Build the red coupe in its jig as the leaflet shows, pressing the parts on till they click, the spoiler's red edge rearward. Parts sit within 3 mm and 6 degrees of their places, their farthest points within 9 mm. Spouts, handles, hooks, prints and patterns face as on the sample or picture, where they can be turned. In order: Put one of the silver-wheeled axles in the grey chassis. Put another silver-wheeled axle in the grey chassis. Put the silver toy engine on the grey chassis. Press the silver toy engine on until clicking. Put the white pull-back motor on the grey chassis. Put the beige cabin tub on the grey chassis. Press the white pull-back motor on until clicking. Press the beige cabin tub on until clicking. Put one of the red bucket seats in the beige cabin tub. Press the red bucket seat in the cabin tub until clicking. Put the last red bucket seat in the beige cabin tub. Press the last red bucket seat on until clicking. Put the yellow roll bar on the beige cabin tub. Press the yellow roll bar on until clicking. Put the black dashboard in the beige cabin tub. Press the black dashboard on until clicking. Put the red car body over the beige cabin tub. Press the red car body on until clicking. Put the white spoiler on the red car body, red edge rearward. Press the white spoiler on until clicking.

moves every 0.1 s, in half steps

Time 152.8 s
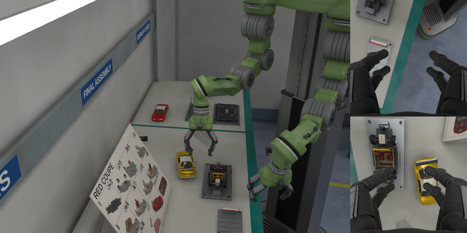C526 R525691563500598481400502508060t518462647i518538646m482538647r482462647e575641633 L576689493495592539599500513076t518546647i518454647m482454647r482546647e623637532

R429502597492494501500
R431500598492494501500
R431500598492492501500
R429500597492492501500
R429500597492494501500
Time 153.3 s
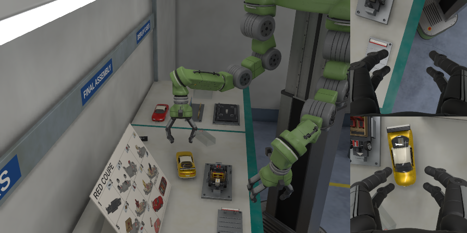C526 R507691587501596473400502501060t518462647i518538646m482538647r482462647e572643642 L577689493495592539599500513076t518546647i518454647m482454647r482546647e623637532

R431500598493494500500
R430500595492494501500
R430500595492492501500
R432502596492492501500
R430504595492494501500
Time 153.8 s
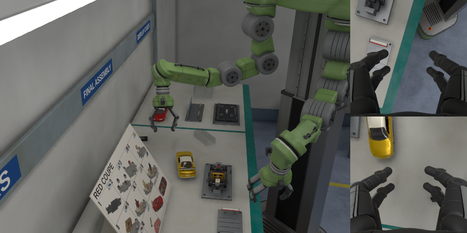C526 R488691612503594465400502495060t518462647i518538646m482538647r482462647e562641648 L576689493495592539599500513076t518546647i518454647m482454647r482546647e623637532

R429522587493496503500
R428540574493496503500
R435556547
R444560524
R449544510
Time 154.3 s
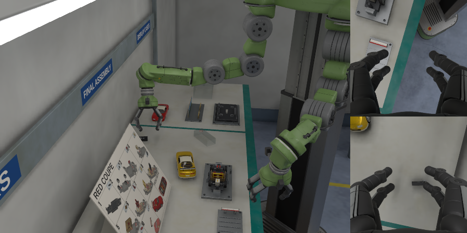C526 R471702627505592460400501491060t518462647i518538646m482538647r482462647e546641653 L576689493495592539599500513076t518546647i518454647m482454647r482546647e623637532

R452522505
R469506503
hold
hold
hold
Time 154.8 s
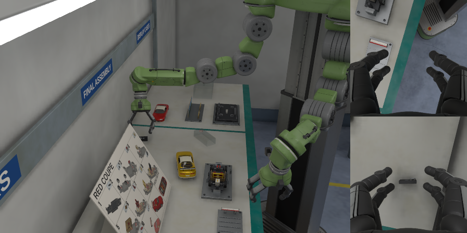C526 R464705629504592461400500492060t518462647i518538646m482538647r482462647e539640653 L576689493496592539599500513076t518546647i518454647m482454647r482546647e623637532

hold
hold
R502498497
R502498497
hold
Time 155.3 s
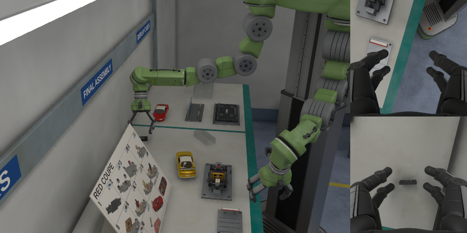C526 R464705628503592461400500492060t518462647i518538646m482538647r482462647e539640653 L576689493496592539599499513076t518546647i518454647m482454647r482546647e623637532

hold
R505512496
R506526495
R506532495
R504528498
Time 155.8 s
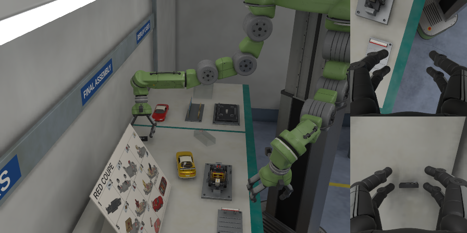C526 R465710627504592461400500492060t518462647i518538646m482538647r482462647e539641653 L576689493496592539599500513076t518546647i518454647m482454647r482546647e623637532

R503516500
R503506502
hold
hold
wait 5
Rt500505500i500495500m500495500r500505500
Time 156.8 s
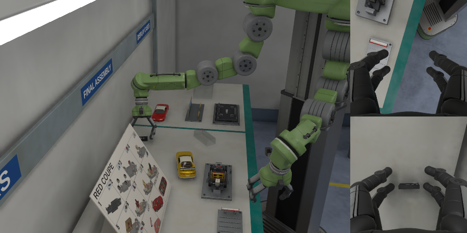C526 R465712627503592461400500492060t518462647i518538646m482538647r482462647e539642653 L576689493496592539599500513076t518546647i518454647m482454647r482546647e623637532

hold
Rt500505500i500495500m500495500r500505500
Rt500505500i500495500m500495500r500505500
Rt500505500i500495500m500495500r500505500
Rt500501500i500499500m500499500r500501500
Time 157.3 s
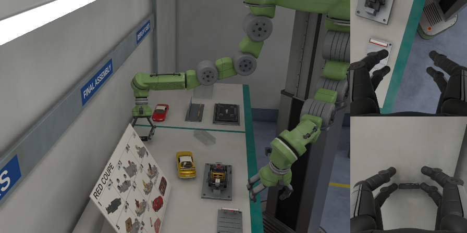C526 R465712627503592461400500492045t518470647i518531647m482530647r482470647e539642653 L576689493496592539599500513076t518546647i518454647m482454647r482546647e623637532

Rt500511497i500484496m500484496r500516496
Rt500502500i500498500m500498500r500502500
Rt500509498i500488498m500487497r500513497
Rt500496501i500505502m500500501r500500501
R510488500
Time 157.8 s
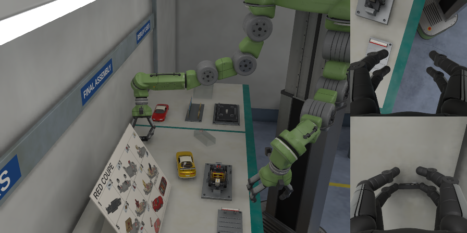C526 R465712627503592461400500492029t518477645i518522645m482528647r482472647e539642653 L576689493496592539599500513076t518546647i518454647m482454647r482546647e623637532

R521472498
R535454495r500501499
R546444493m500499499
R554434486i500501500m500498499
R559424475
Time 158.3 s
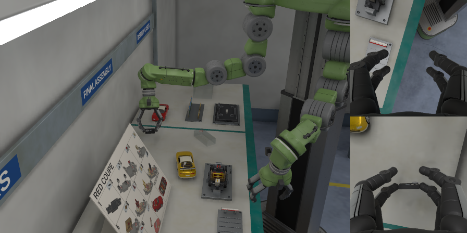C526 R475699625503592461400499492040t518472646i518528647m482529647r482471646e549642652 L576689493496592539599499512076t518546647i518454647m482454647r482546647e623637532

R567430457500502500500r500502500
R575448435500504497500
R583472421500506497500
R583486414500508497500r500503500
R582496411498508499500m500498499
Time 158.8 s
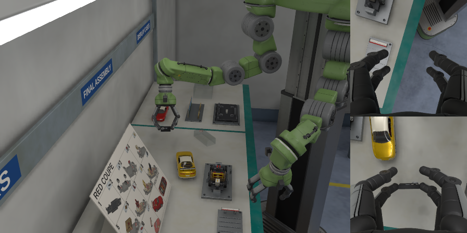C526 R494689607500592462400499497040t518472646i518528647m482529647r482471647e567640648 L576689493496592539599499512076t518546647i518454647m482454647r482546647e623637532

R582500411498508499500
R582502411498506499500m500497499r500503499
R581500413498506499500m500497500
R579498412498508499500
R581500413498508499500
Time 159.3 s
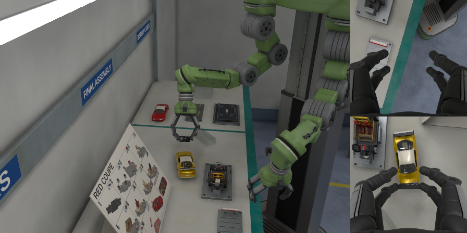C526 R514689584498592462400499504040t518472646i518528647m482529647r482472647e581642647 L576689493496592539599499512076t518546647i518454647m482454647r482546647e623637532

R581500413498508499500
R581500413498506499500
R581498413498506499500m500496499
R580498414498508499500
R576508417498508499500
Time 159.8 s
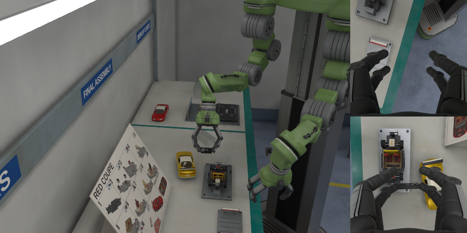C526 R535689562495592462401500511040t518472646i518528647m482529646r482471647e586641646 L576689493496592539599500512076t518546647i518454647m482454647r482546647e623637532

R571526423498506499500
R556544442498504499500
R533554467m500496500
R512546489497502500500r500504500
R503524500
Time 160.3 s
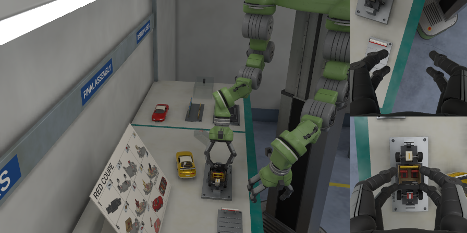C526 R545700551494592461401500514040t518472646i518528647m482528647r482471647e586644642 L576689493495592539599500512076t518546647i518454647m482454647r482546647e623637532

hold
Rr500504499
Rm500496499
R500500503
hold
R499500504r500504499
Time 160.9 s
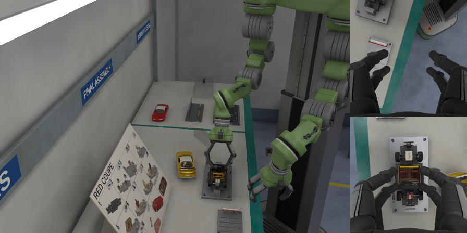C526 R544700551494592461401500514040t518472646i518528647m482528647r482471647e586645643 L576689493495592539599500513076t518546647i518454647m482454647r482546647e623637532

R499500504
hold
hold
hold
R499508502
R498516499r500505499
